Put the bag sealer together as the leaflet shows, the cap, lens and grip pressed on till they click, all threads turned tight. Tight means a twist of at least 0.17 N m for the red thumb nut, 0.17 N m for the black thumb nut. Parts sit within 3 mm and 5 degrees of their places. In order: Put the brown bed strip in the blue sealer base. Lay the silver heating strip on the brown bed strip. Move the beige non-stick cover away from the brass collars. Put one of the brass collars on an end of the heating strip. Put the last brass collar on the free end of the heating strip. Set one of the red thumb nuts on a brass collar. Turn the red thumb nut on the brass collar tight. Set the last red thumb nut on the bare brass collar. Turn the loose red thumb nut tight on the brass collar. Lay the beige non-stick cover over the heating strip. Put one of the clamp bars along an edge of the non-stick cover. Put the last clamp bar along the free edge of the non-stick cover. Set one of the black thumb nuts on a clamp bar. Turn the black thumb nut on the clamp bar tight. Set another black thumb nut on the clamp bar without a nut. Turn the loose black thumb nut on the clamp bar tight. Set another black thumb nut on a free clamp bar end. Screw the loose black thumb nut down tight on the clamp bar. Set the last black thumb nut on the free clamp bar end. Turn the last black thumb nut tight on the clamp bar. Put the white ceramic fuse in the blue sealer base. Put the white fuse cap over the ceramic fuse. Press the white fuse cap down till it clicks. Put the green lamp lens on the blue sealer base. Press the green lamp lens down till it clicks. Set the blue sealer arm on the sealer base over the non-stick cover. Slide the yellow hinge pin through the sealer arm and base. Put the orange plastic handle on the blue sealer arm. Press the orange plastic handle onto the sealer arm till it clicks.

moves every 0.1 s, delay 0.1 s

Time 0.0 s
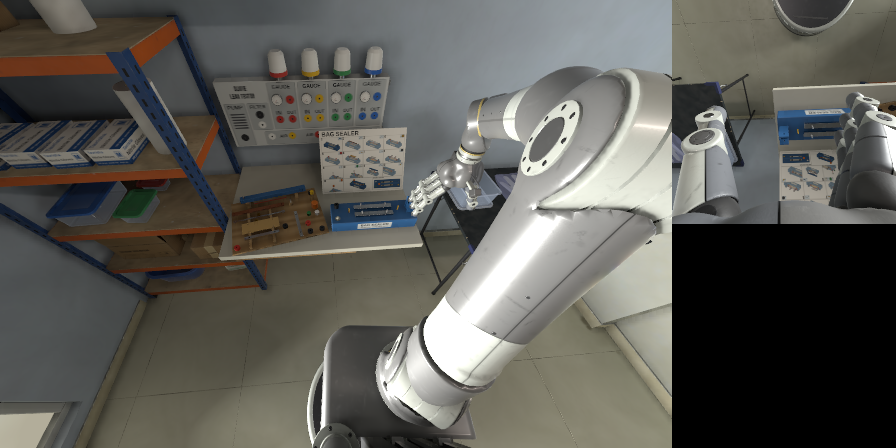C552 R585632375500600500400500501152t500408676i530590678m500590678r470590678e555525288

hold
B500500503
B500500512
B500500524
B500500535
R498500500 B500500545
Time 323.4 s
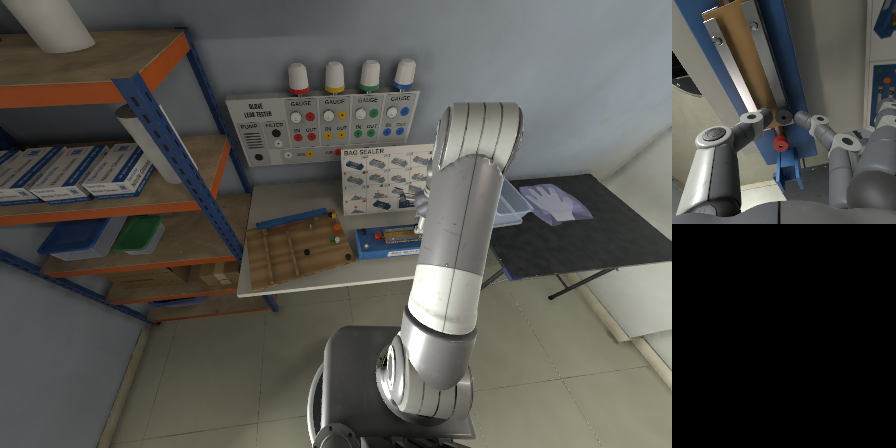C552 R583682393500600500502500600029t500472676i530622659m500525678r470622659e554546326

R500500499500448500500
R500499500500448500500
R500499500500448500500
R500498500500448500500
R500498500500448500500
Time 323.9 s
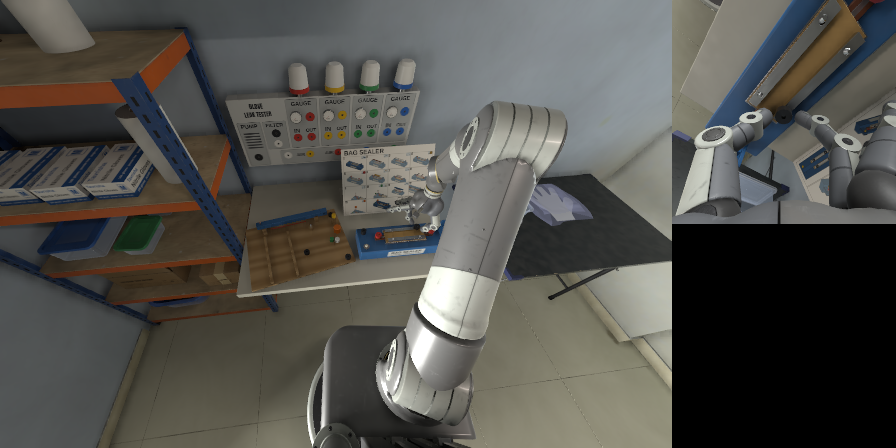C552 R583681393500600500416500554030t500472676i530624657m500525678r470624657e564545322

R500499500500448500500
R500500500500448500500
R500500500500448500500
R500501500500448500500m500499500e513503497
R500502500500448500500t500504500m500495500
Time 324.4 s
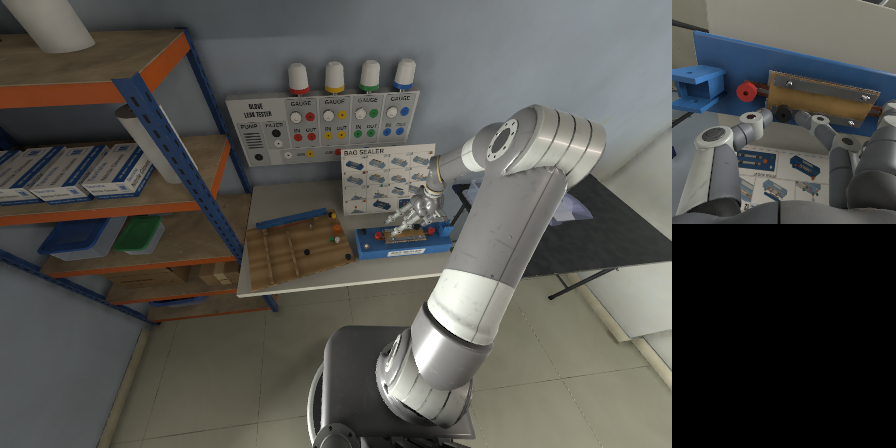C552 R583681393500600500410500456030t500472676i530624657m500525678r470624657e573547319

R500502500500448500500
R501501500500476500500t500504500m500495500
R500500500500521500500t500500501m500499500
R499500500500547500500t500503499i500498501m500493498r500499501
R499500501500554500500t500508497i500494505m500486495r500496504
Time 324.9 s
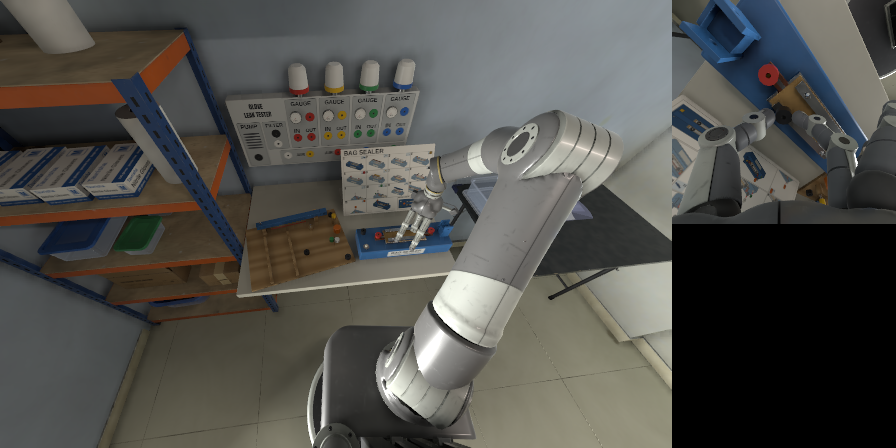C552 R583682393500600500426500432023t500475676i530624657m500521678r470624657e574547320

R501500500500554500500t500514495i500493506m500478491r500492507
R501499500500553500500t500514495i500492506r500491507
R501499500500554500500i500492506m500479491r500492506
R501500500500554500500i500492506m500480492r500492506
R500500499500553500500t500511496i500492505m500481492r500492505
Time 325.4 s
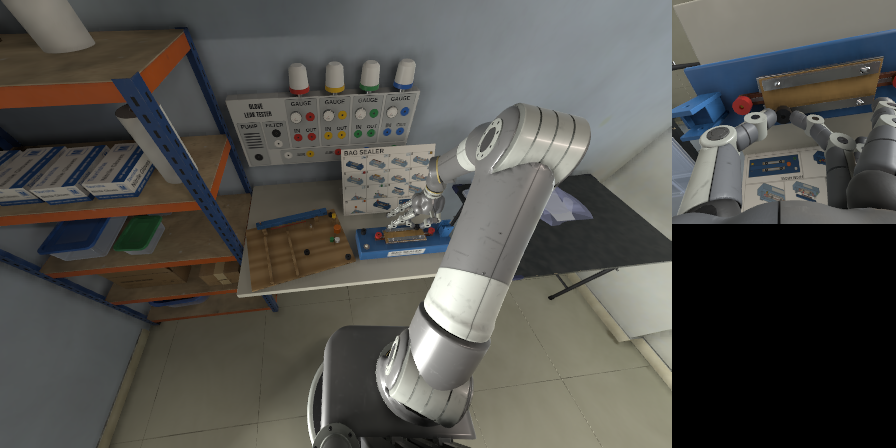C552 R583682393500600500405500531017t500478675i530614666m500518677r470614666e565546322

R500499499500553500500i500492505m500482493r500492505
R500500499500553500500t500510496i500492505r500494504
R500500499500553500500t500510497i500492505m500483493r500493504
R500499499500553500500i500492504
R500500499500554500500t500509497r500497501e479502507
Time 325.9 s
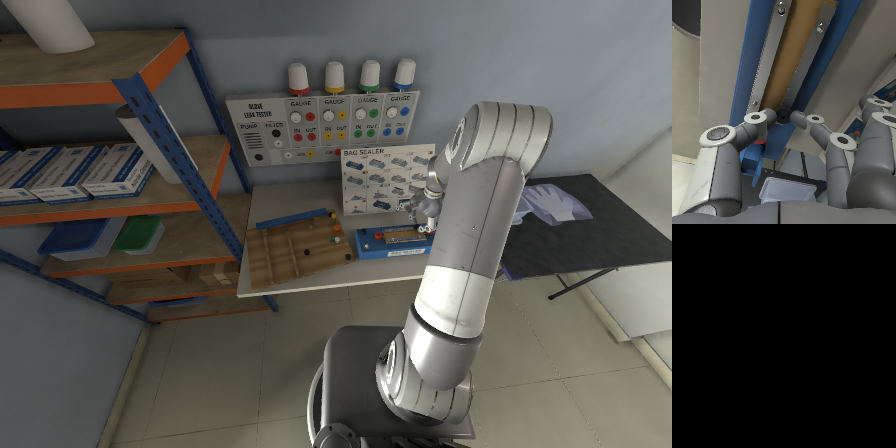C552 R583682393500600500478500598017t500478675i530602673m500518678r470603673e555546325

R499500499500554501500i500496502m500484494r500497501
R499500499500553501500t500508497i500497501m500486494r500497501
R499500499500553500500t500504499i500499500m500493498r500499501
R499499499499553500500t500499500i500501499m500499500r500502500
R499499500500524500500t500498500m500501500
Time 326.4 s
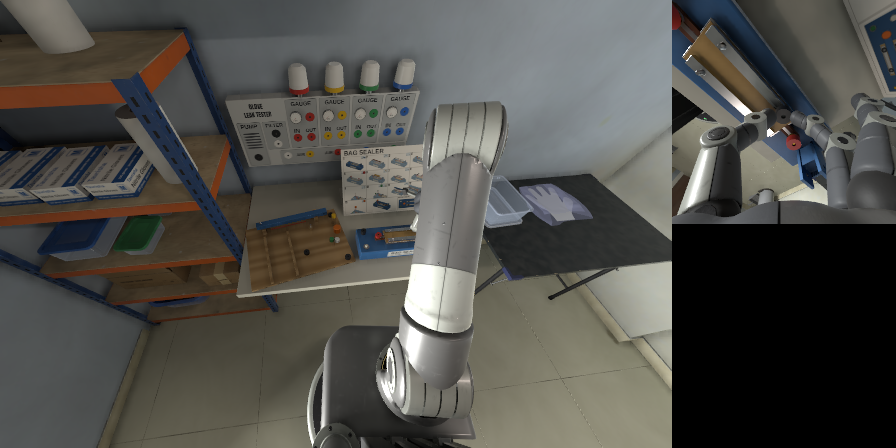C552 R583682393500600500573500568018t500478675i530596676m500520678r470599675e544548329

R499500500500479500500t500497500m500502499
R500500499500453500500t500496500i500501500m500503499
R501500500500447500500t500497500
R500500500500446500500m500502500
R500500500500446500500
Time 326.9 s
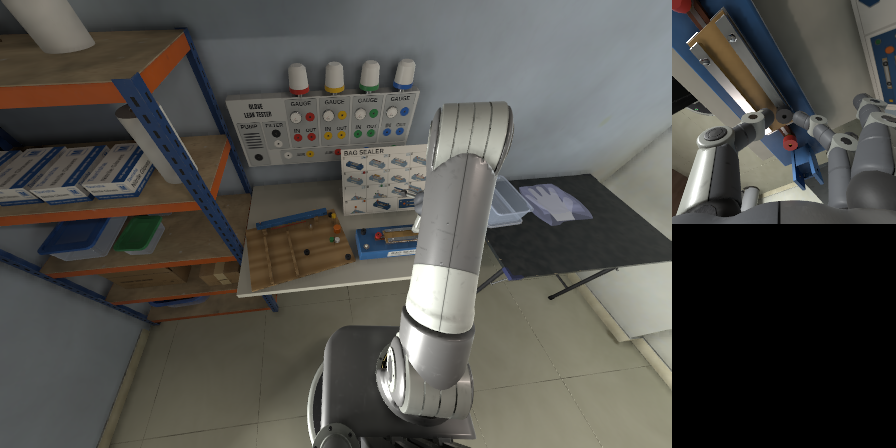C552 R583682393500600500528500596026t500474675i530598675m500523677r470601674e552546326

R500500500500446500500t500499500i500513493m500502500r500508494
R500500500500447500500i500518489r500510493
R500499500500447500500t500499500i500516490r500517488
R500499500500447500500i500514490r500516489
R500499500500447500500i500510492r500513490e513500495
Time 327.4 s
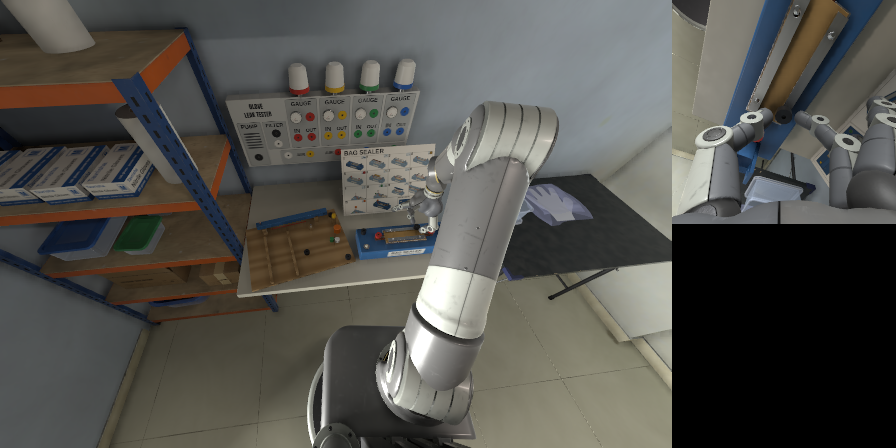C552 R583681393500600500431500572029t500473676i530615665m500525678r470614665e562546323

R500499500500447500500i500507494
R500498500500447500500
R501499500500447500500t500499500i500502498
R500500500500447500500r500501499
R500501500500447500500t500500501
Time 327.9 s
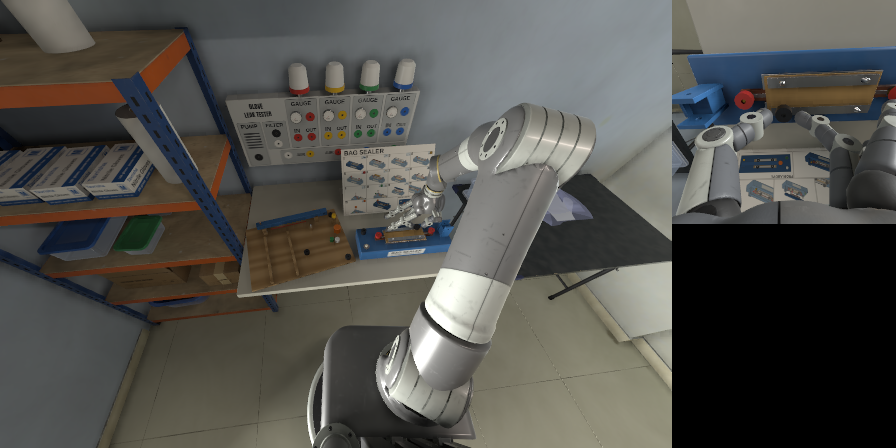C552 R583681393500600500403500477030t500472676i530624657m500525678r470624658e571546320

R500502500500447500500t500504500m500496500
R500502500500447500500
R500501500500476500500t500505500
R500501500500520500500t500501500m500500501
R499500500500546500500t500504499i500498502m500494499r500498502
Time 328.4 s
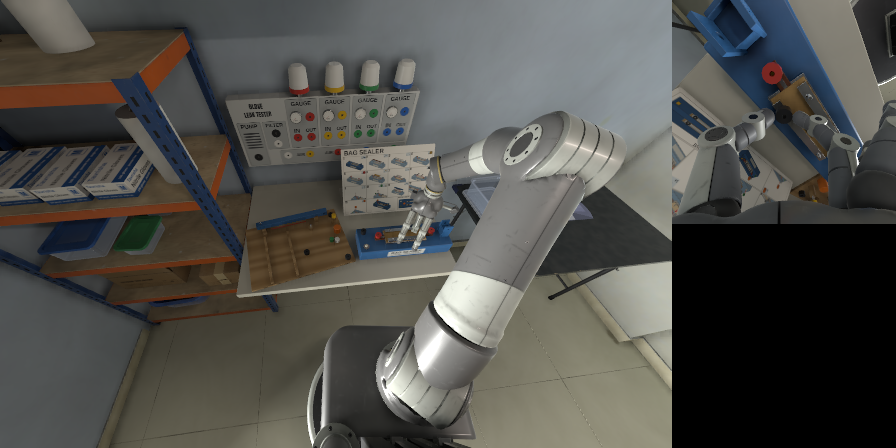C552 R583682393500600500441500420023t500476676i530624657m500522678r470624657e576548319

R499500500500553500500t500509497i500493506m500486495r500493506
R500500500500553500500t500515495i500493506m500478492
R501499500500553500500i500492506r500492506
R500499500500552500500t500514495i500492506r500492506
R500500499500552500500i500492506r500492506
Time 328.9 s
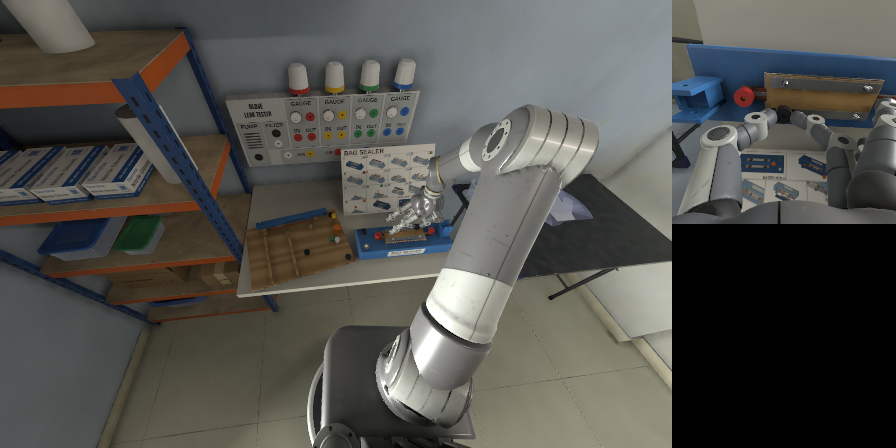C552 R583682393500600500400500508017t500479675i530616664m500519677r470616664e567546322

R500500499500553500500t500511496i500492505m500483493r500492505
R500500499500553500500t500510496i500492505m500485494r500492505
R500500499500552500500t500509497i500492505m500486495r500492505e480500507
R500500499500552500500t500508497i500492505m500488495r500492505
R499500500500552500500i500492504m500488496r500493504
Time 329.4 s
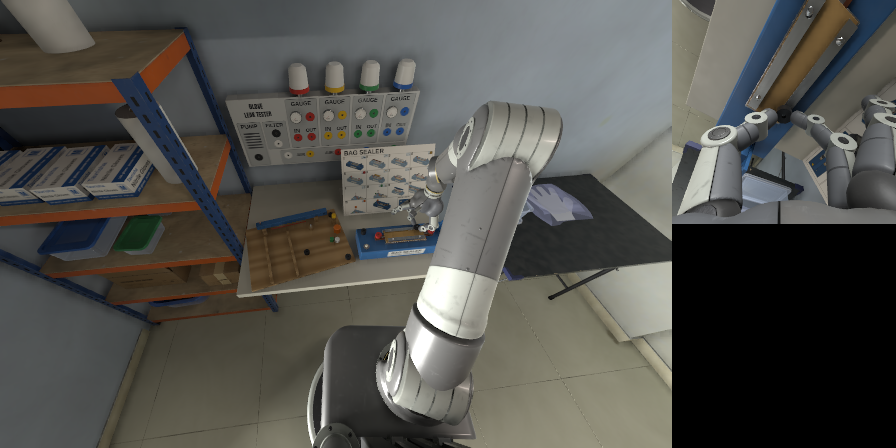C552 R583682393500600500455500589017t500479675i530604672m500519678r470604672e557546325

R499500500500552500500t500507498i500495502r500496502
R499500500500552500500i500497501
R499500500500552500500i500497501r500498500
R499500500500553501500t500504499i500499501m500494498r500499500
R499500500500552501500t500500499i500501500m500501500r500501500
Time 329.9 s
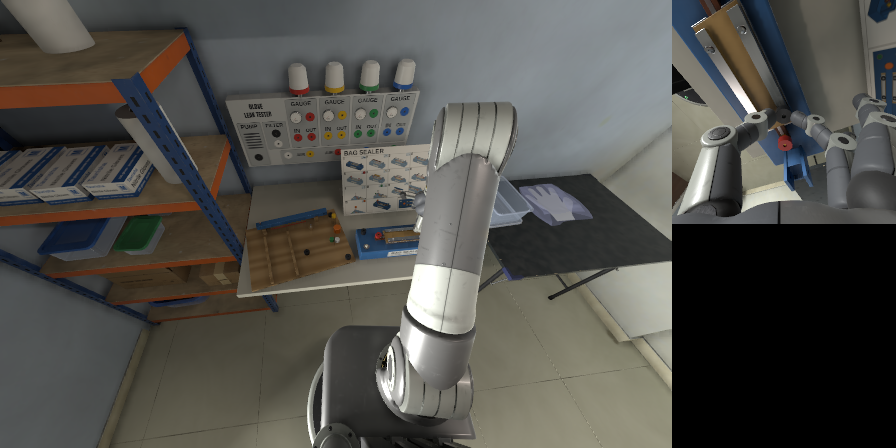C552 R583682393500600500553500585018t500478676i530597675m500519678r470598675e547547328

R499500500500538500500t500499500m500502500
R499500500500516499500t500497500m500502500
R500500500500503500500t500496500m500503500
Rt500496500
Rm500502500
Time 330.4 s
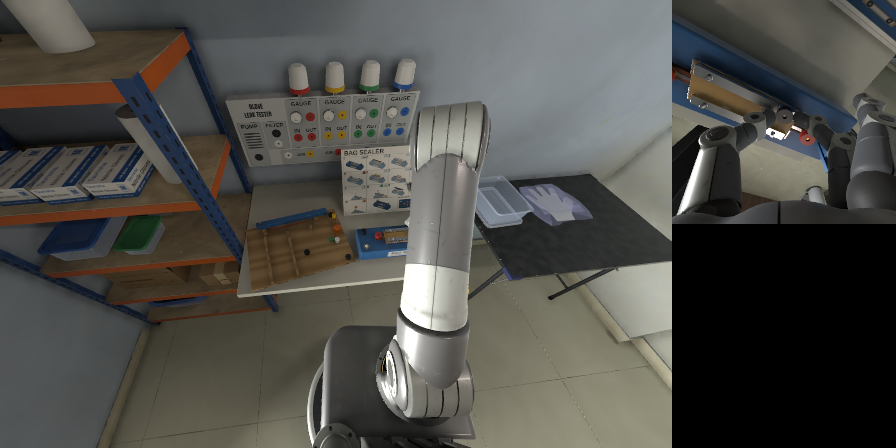C552 R583682393500600500585500553025t500475676i530598675m500523678r470599675e543548329

Rt500498500i500512493m500502500r500511493
R500501500500496500500i500516490r500518488
R500502501500490500500t500499500i500520487r500519487
R500502501500479500500t500499500i500515489r500514489
R501501500500466500500i500510492r500509493
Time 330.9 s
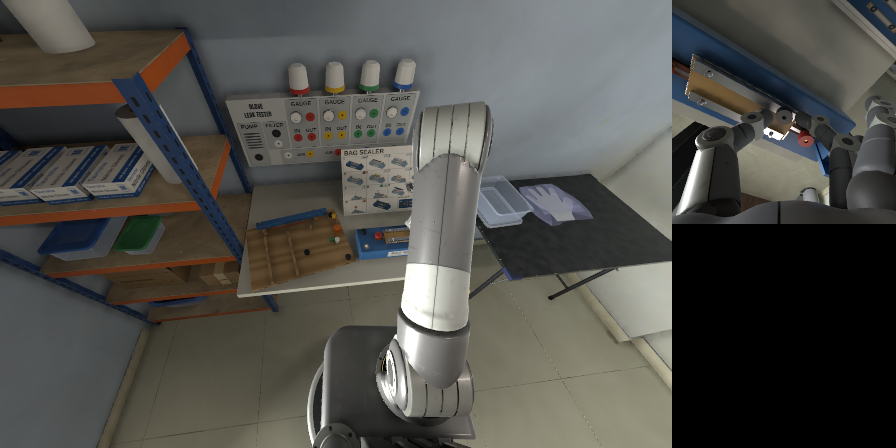C552 R583682393500600500578500562030t500473676i530616664m500526678r470617663e545548329

R501500500500458500500i500506495
R500500500500456500500r500503497
R500500500500456500500
R500500499500456500500r500501499
R500500499500457500500r500503497
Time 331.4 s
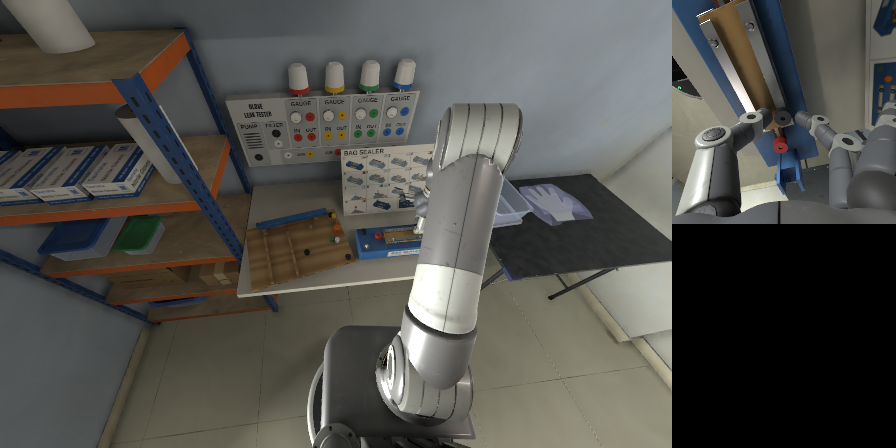C552 R583683393500600500508500600030t500472676i530624657m500526678r470621661e554547326

R500500500500457500500r500503497
R500500500500456500500r500505496
R500500500500456500500i500500499m500499500r500504496
R500500500500457500500t500504500m500495500e511500496
R500500500500457500500
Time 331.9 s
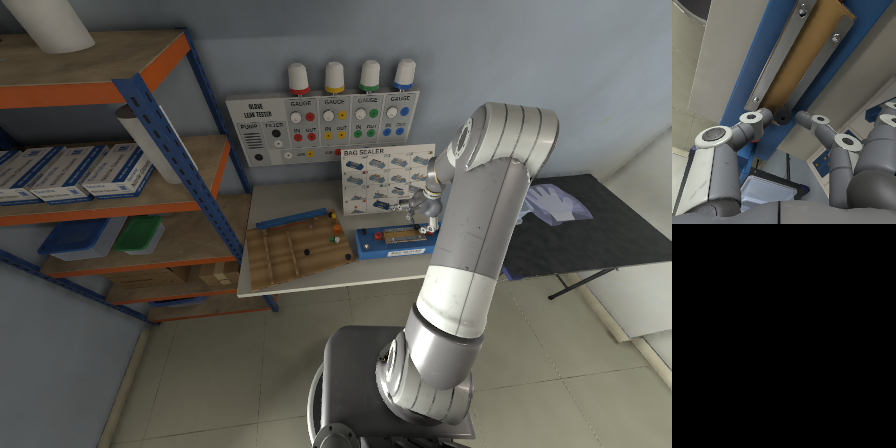C552 R583683393500600500430500571030t500472676i530623659m500525678r470621660e562546324

R500500500500483500500t500504500m500495500
R501500500500524500500t500501500m500499500
R499500500500547500500t500504498i500504497m500492497r500503497
R499500500500553500500t500510497i500501500m500483494r500499500
R500500500500554500500t500514495i500496503m500478491r500496503
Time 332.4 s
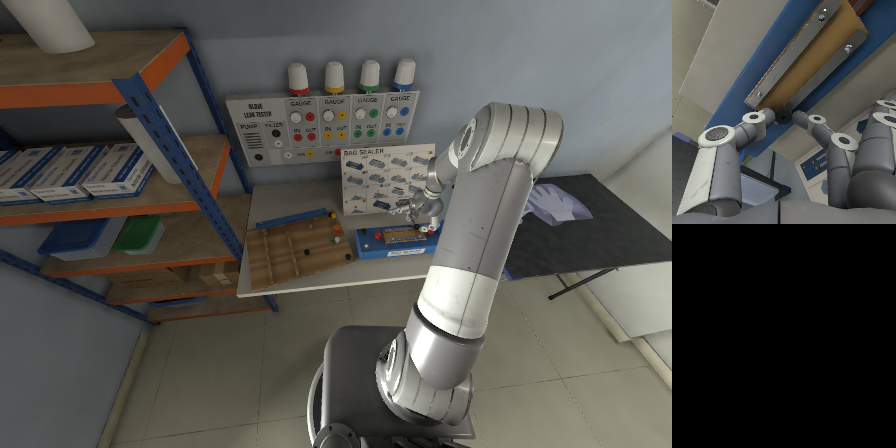C552 R583683393500600500445500584020t500476675i530621661m500519677r470619662e558546325

R500499500500554500500t500514495i500491507m500480492r500494504
R499499500500554500500i500491506r500496503
R499499500500553500500m500481493
R499499500500553500500t500506498i500502499m500491497
R499499500501553500500t500499500i500508495m500499500r500504497
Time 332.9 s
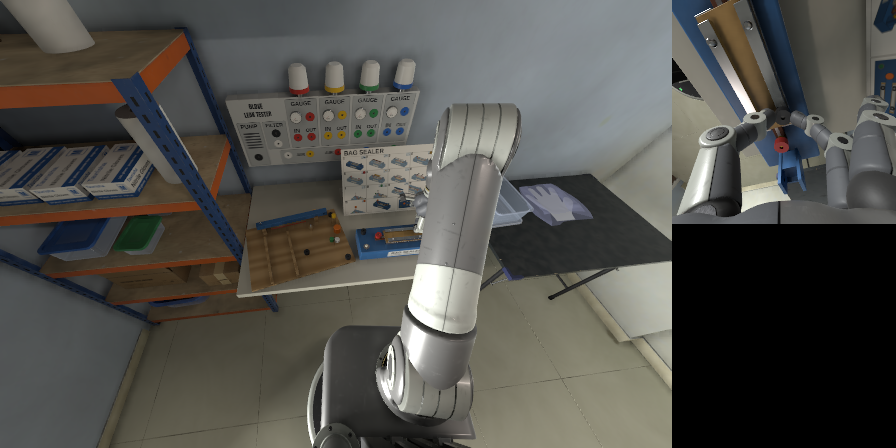C552 R583683393500600500545500589018t500477675i530606672m500518677r470608670e548548329

R499499500501524500500t500498500m500501500
R499500500500479500500t500497500m500502500
R500500500500453500500t500497500m500503499e514498496
R500500500500447500500t500498500i500500501
R499500500500446500500
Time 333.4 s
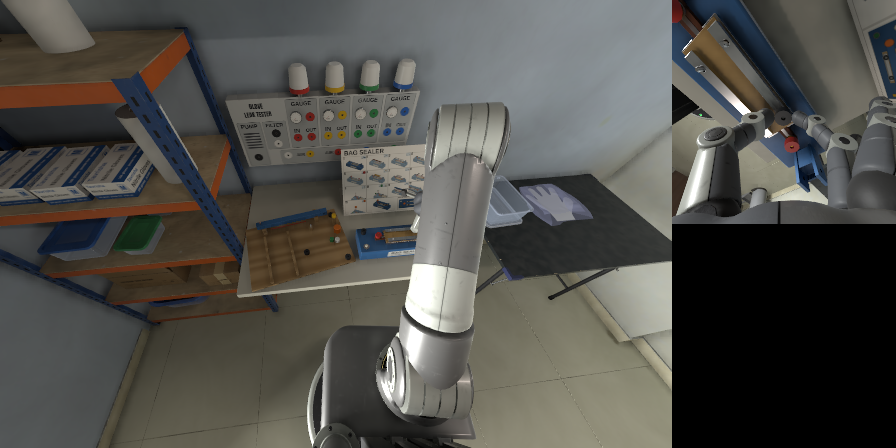C552 R583682393500600500534500594025t500474675i530614666m500522677r470608670e551547327

R501500500500446500500i500504497m500503500r500508494
R501499500500447500500t500499500i500507494r500511492
R500499500500447500500i500509492m500501501r500515488
R500500500500447500500t500504501i500508493m500497501r500513489
R500501500500447500500r500508493
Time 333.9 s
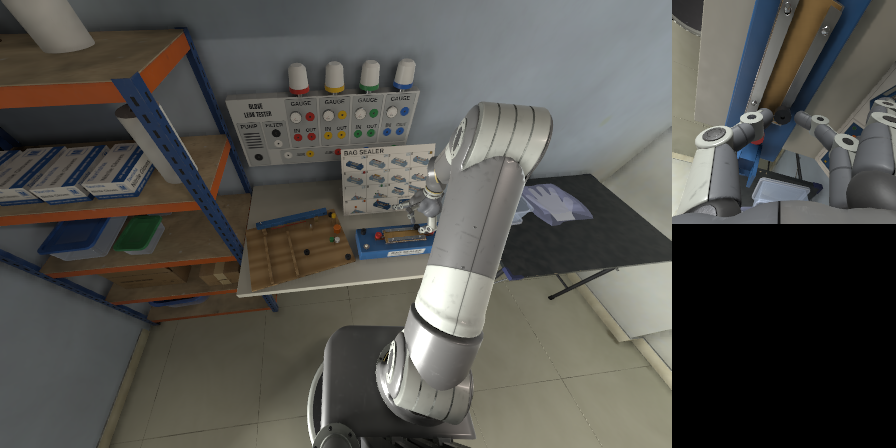C552 R583682394500600500436500577029t500473675i530618663m500525678r470619662e562546324

R500500499500476500500m500495500
R500500499500521500500t500502499m500497499
R499500500500547500500t500505498i500500499m500491497r500500499
R500500501500553500500t500510496i500496503m500484494r500496503
R500500500500554500500t500512495i500492506m500482492r500493506
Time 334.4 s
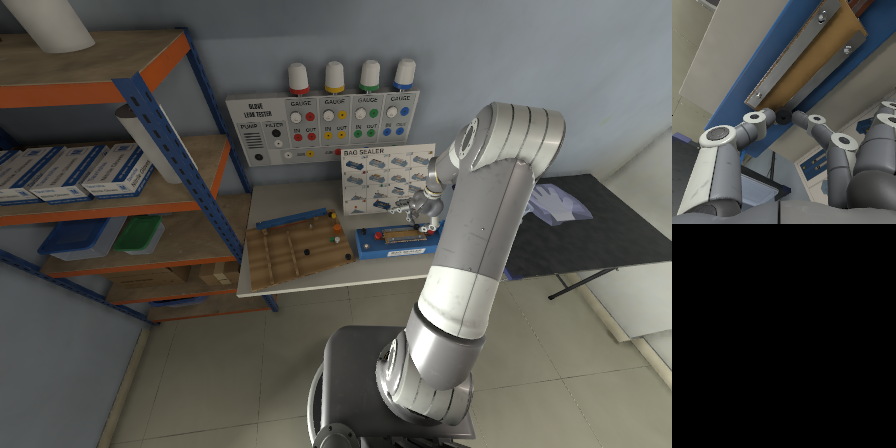C552 R583682393500600500446500584019t500476676i530620661m500519677r470620661e559546325

R500500500500554500500t500513495i500493505m500483493r500493505
R500499500500553500500t500514495i500496503m500481492r500495504
R499499500500553500500i500501499m500482493r500496503
R499499500500554500500t500506498i500502499m500491497r500500501
R499499500500553500500t500499500i500503498m500500501r500502498e478504507
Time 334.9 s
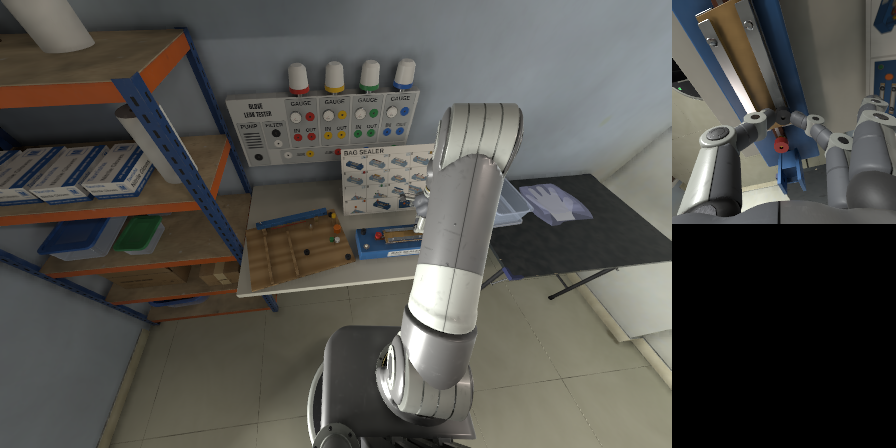C552 R583683393500600500546500589018t500478675i530607671m500518677r470611668e548547328

R499499500500524500500t500498500m500501500r500503498
R499500500500480500500t500497500m500502500
R500500500500453500500t500497500m500502499
R501500500500446500500m500502499
R500500500500446500500
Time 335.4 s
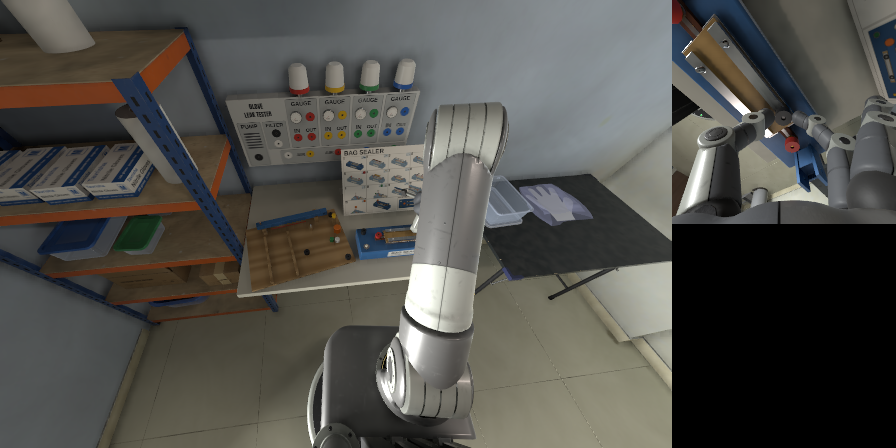C552 R583682393500600500534500594024t500474675i530610669m500522677r470613667e551547327

R500500500500446500500i500504497m500502500r500503497
R501500500500447500500t500499500i500509493m500503501r500507495
R500500500500447500500t500500501i500511491m500502501r500509492
R500499500500447500500t500504501i500511491m500497501r500511490
R500500499500447500500t500504500
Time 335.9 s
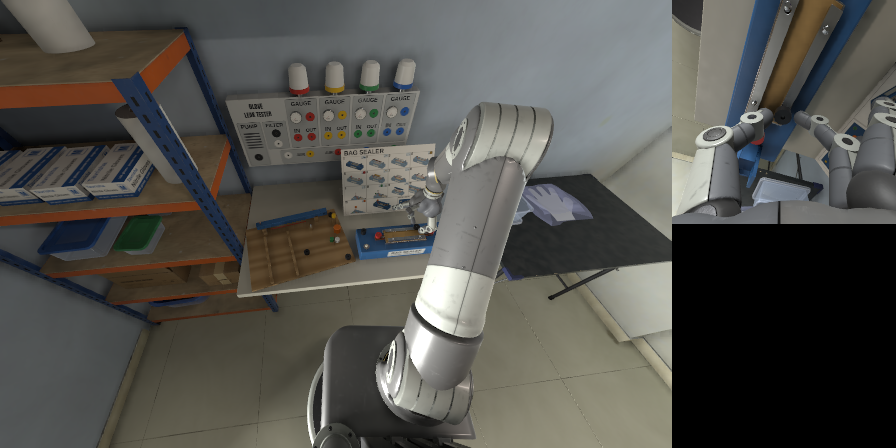C552 R583682394500600500436500577028t500473676i530619662m500525678r470617664e562546324

R500500499500475500500t500502500m500499500
R500500500500520500500t500505498i500500499m500494498r500505495
R500500501500547500500t500510497i500496503m500486495r500502498
R499500500500553500500t500515495i500493506m500479492r500498502
R499500500500553500500t500515495i500492506r500495504
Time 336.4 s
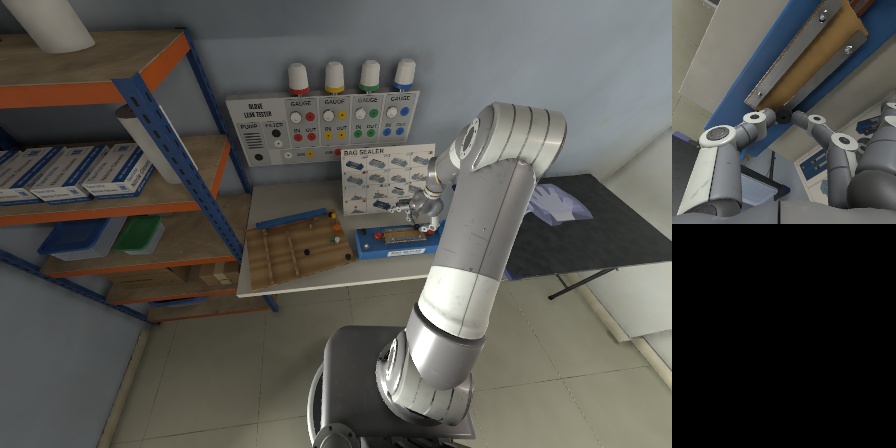C552 R583682393500600500445500584018t500477676i530622659m500519677r470617663e559546325

R499500500500553500500i500492506m500481493r500494504e479501507
R499500500500552500500t500513495i500492506m500482493r500494504
R499500500500552500500t500512496i500493505m500484494r500496503
R499500501500553500500t500506498i500498501m500492497r500501500
R499500501500553500500t500499500i500504497m500499500r500503498
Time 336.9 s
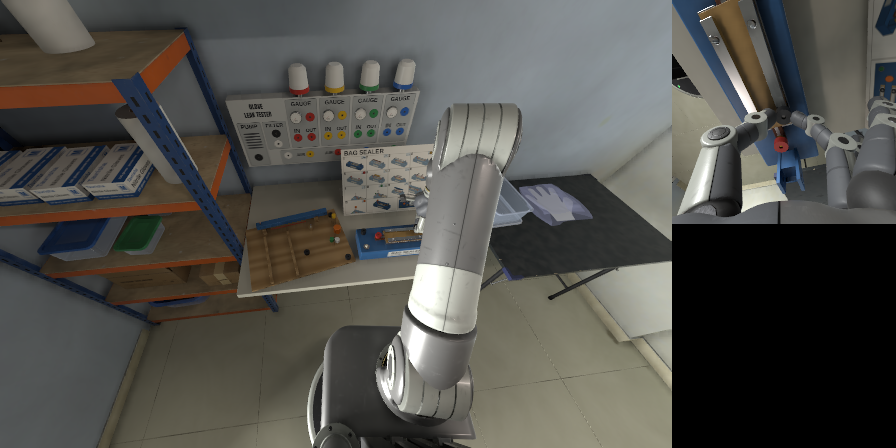C552 R583683393500600500543500590017t500478676i530610668m500519677r470611669e548548329

R499500501501538500500t500498500m500502500
R499500501501516500500t500497500m500503500
Rt500497500m500503500
Rt500497500m500502500
Ri500502498m500502500r500505496
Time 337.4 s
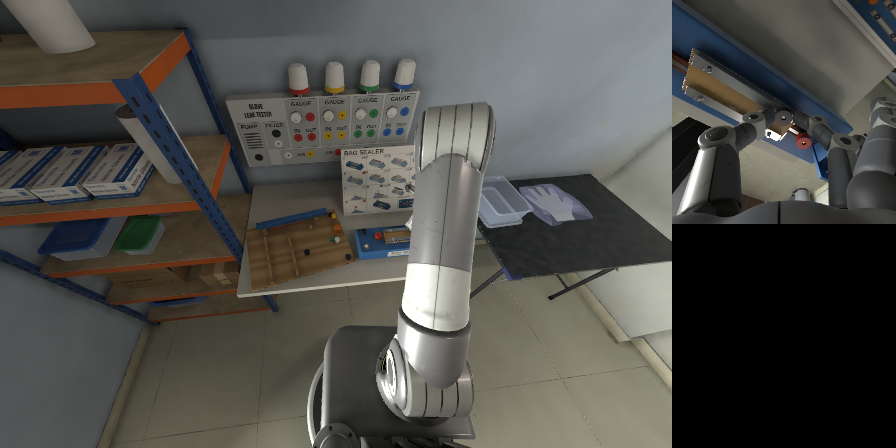C552 R583683394500600500578500562026t500474676i530615665m500523678r470611668e545548329

R500500500500486500500i500506495m500502500
R500500500500464500500t500499500i500508494m500502500r500505496
R501499499500450500500i500507495r500512490
R501499499500447500500i500504497
R500500500500448500500
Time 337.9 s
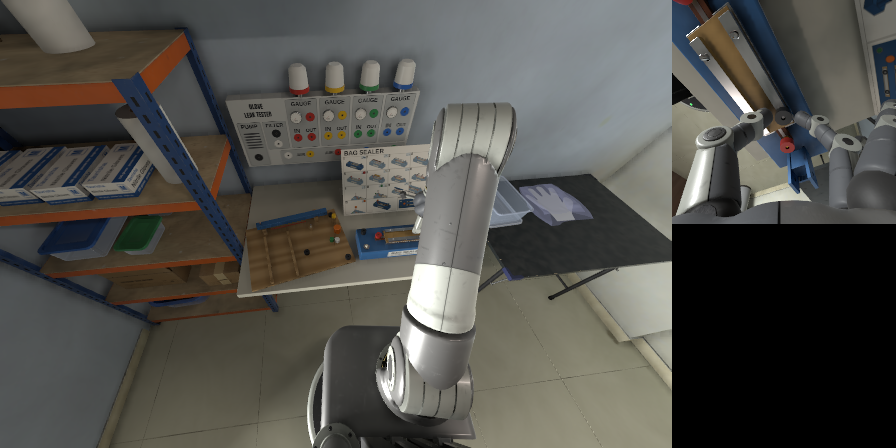C552 R583683393500600500522500598030t500472676i530624658m500525678r470618663e552547327

R500500500500448500500i500501499m500501500r500508493
R500500500500447500500r500505496
R500500500500447500500t500501500m500500501r500504496
R500500500500448500500t500505500m500496500e513500496
R500500500500449500500m500495500
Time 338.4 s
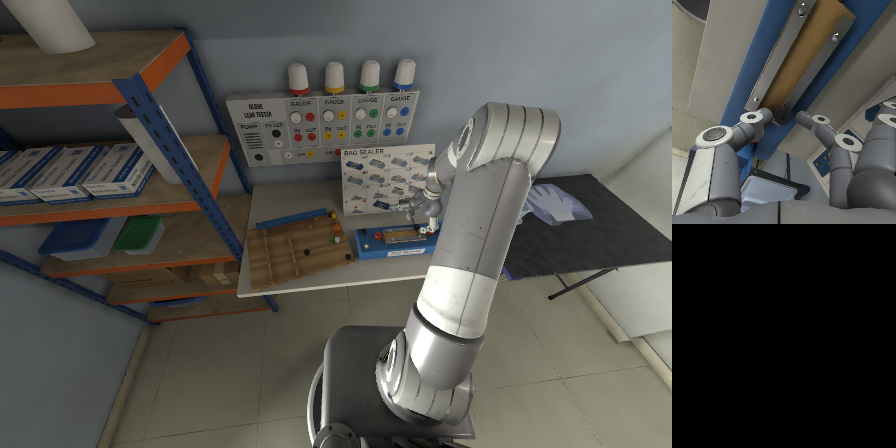C552 R583683393500600500428500569029t500473676i530623658m500525678r470624658e562546324

R500500500500477500500t500505500m500494500
R501500500500520500500t500502499i500501499m500497499r500500501
R499500501500547500500t500506498i500499501m500491497r500495504
R499500500500554500500t500510496i500495504m500484493r500493506
R499500499500554500500t500513495i500492507m500482493r500490508
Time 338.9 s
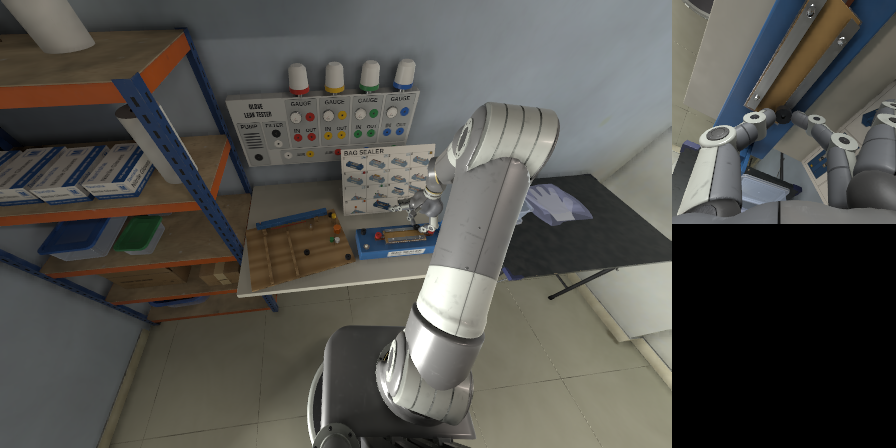C552 R583683393500600500455500589019t500477676i530621660m500519677r470618663e558546325

R499500500500554500500t500515495i500491507m500481493r500493505
R499499500500554500500i500492506r500496503
R499499500500553500500t500513495i500493505m500483493
R499499500500553500500t500506498i500499501m500491497
R499499501500553500500t500499500i500504497m500500499r500503498
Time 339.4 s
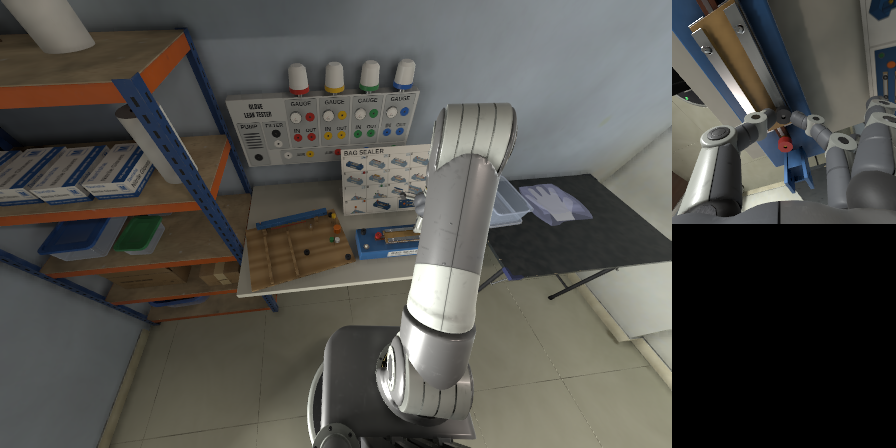C552 R583683393500600500554500584018t500478675i530611668m500519677r470609670e548548328

R498500501500525500500t500498500m500501500
R499500500500480500500t500497500m500502500
R500500500500453500500t500497500m500502500
R501500500500447500500t500497500
R500500500500446500500i500504497
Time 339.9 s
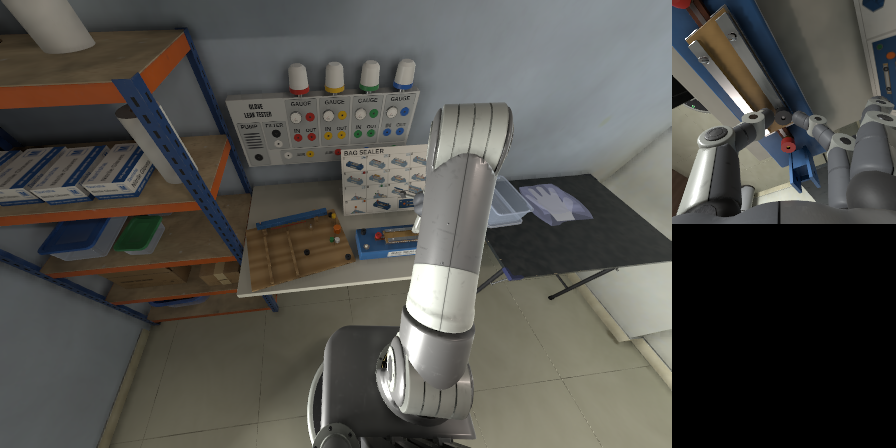C552 R583683393500600500524500597025t500474676i530612668m500522677r470611668e551547327

R500499500500446500500i500505496m500502500r500504497
R501499500500447500500t500499500i500509493m500502500r500508494
R501500500500447500500t500501500i500509493m500501501r500510492
R500500500500447500500t500505500i500510491m500497501r500511490
R500500499500447500500
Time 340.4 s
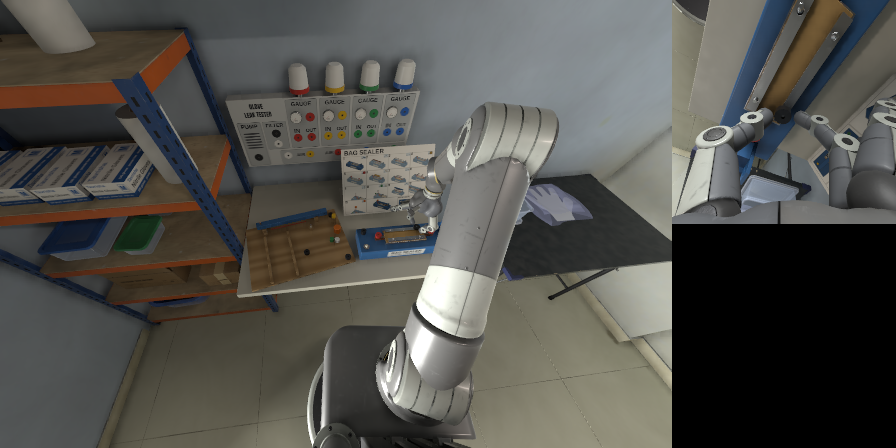C552 R583682394500600500428500569026t500474676i530620661m500524678r470619662e562546324

R500500499500476500500t500501500m500499500
R500500500500520500500t500503499i500504497m500494498r500504496
R499500501500546500500t500509497i500501500m500486495r500501499e482501507
R499500501500553501500t500513496i500496503m500479492r500497502
R500500500500553501500t500514495i500491507m500480492r500495504
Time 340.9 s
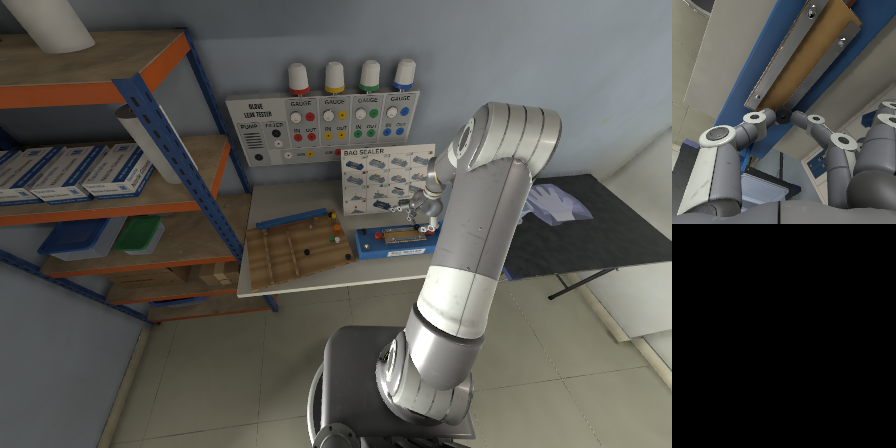C552 R583682393500600500454500589018t500477675i530620662m500518677r470616664e559546325

R500500500500553500500t500515495i500491507r500495504
R499500500500553500500t500514495i500495503r500497502
R499500500500553500500t500512496m500483494r500498501
R499500500500553500500t500506498i500501500m500492497r500499500
R499500500500552500500t500499500i500505497m500499500r500502499
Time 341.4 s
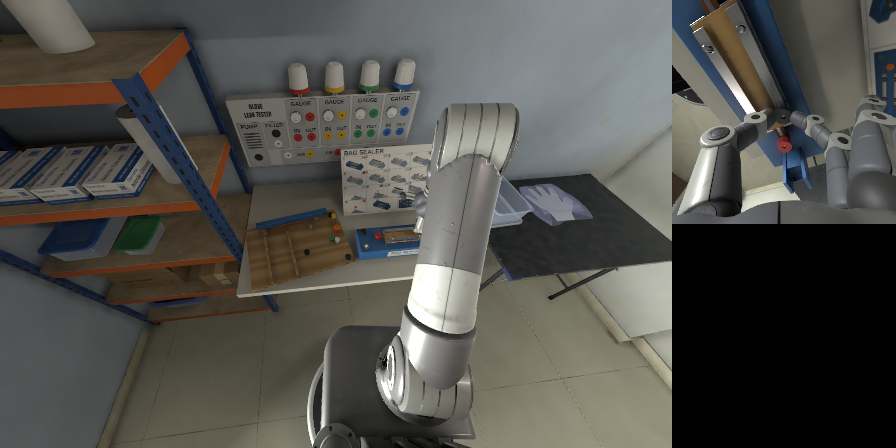C552 R583682393500600500552500585018t500478675i530606672m500519678r470609669e548547328

R499500501500538500500t500498500m500501500
R500501500500517500500t500497500m500501500
Rt500496500m500503499
hold
Rt500496500
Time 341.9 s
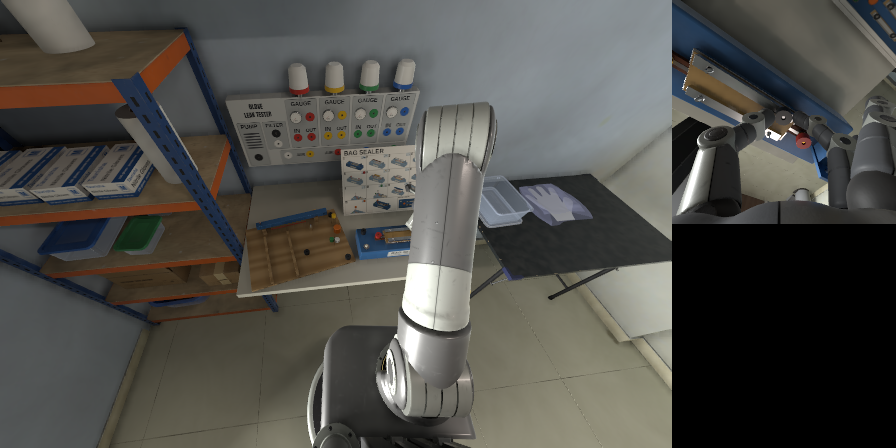C552 R583683393500600500579500562026t500474675i530611668m500523677r470611668e545548329

R500500500500487500500t500498500i500505497m500502500r500504497
R500499500500467500500i500509493r500509493
R501499500500455500500m500502501
R500500500500452500500r500507494
R500501500500462500500i500505496r500506495
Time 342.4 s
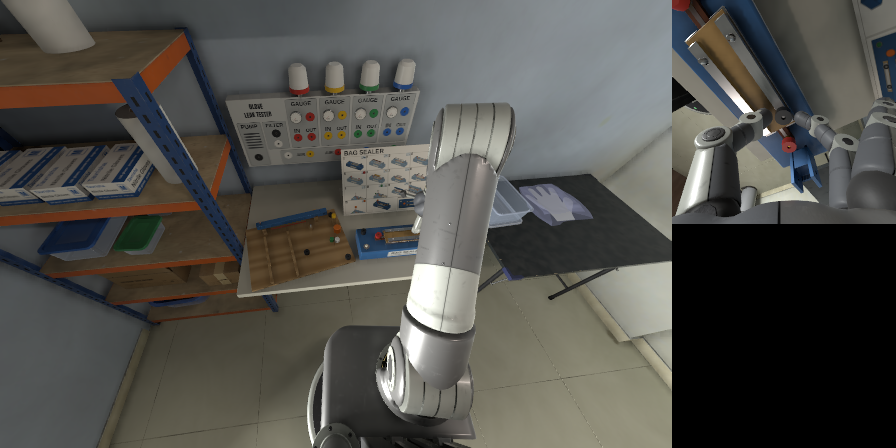C552 R583683393500600500528500596030t500472675i530618663m500525678r470620661e552547327

R502501500500476500500i500507494m500499500r500505495
R502501500500488500500t500504500m500495500
hold
Rm500495500
Rt500501500m500496500
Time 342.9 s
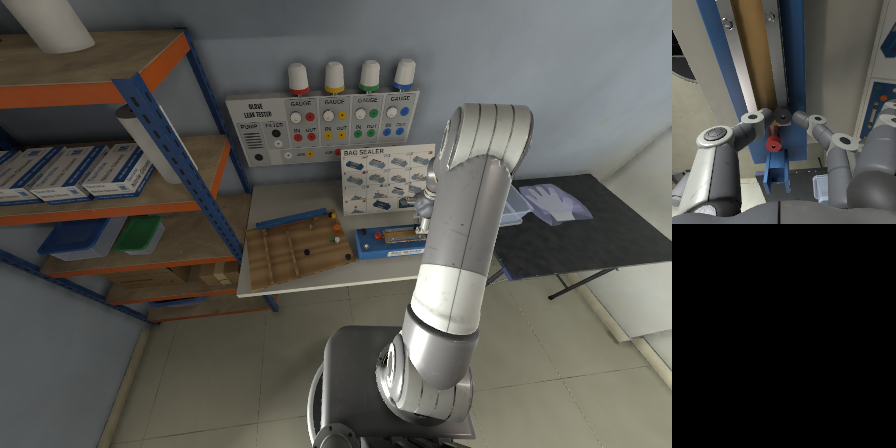C552 R583683393500600500505500600023t500475676i530624657m500521678r470620661e554547327

Rt500510497i500499501m500483494r500503497
Rt500523490i500495504m500465482r500499500
Rt500525489i500491508m500464480r500496504
R499500500t500525489m500465481r500494504
Rt500526489i500492506m500462480r500495504
Ri500492506m500462479r500493505
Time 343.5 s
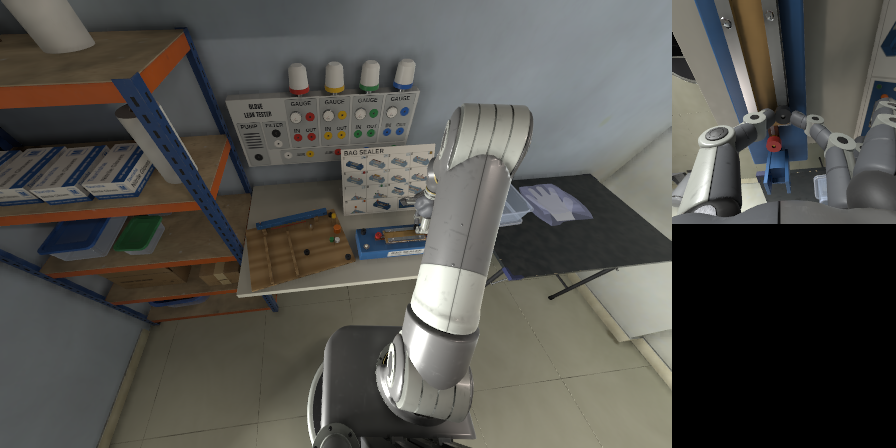C552 R584683393500600500506500600017t500477675i530616664m500518677r470613667e554547327

R499499500500505500500t500529487i500492505m500458476r500492505
R499499500500512500500t500530486i500493505m500457474r500495503e492500502
R499499500500516500500t500529486i500495503m500457475r500497502
R499499501500517500500t500528487i500495503m500458476r500496502
R499499501500517500500i500499501m500459476r500496502
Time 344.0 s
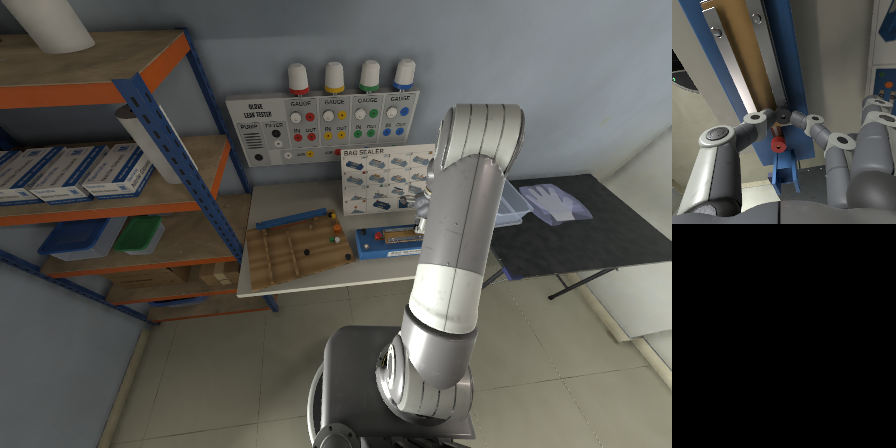C552 R584683393500600500524500597016t500478675i530606671m500517677r470606672e551547328

R498499501500518500500t500527488i500498501m500460478r500498501
R499500500500514500500m500461478r500497501
Rt500526488i500500499m500462479
Ri500499500r500497501
Rt500525489i500497501m500463480r500496502
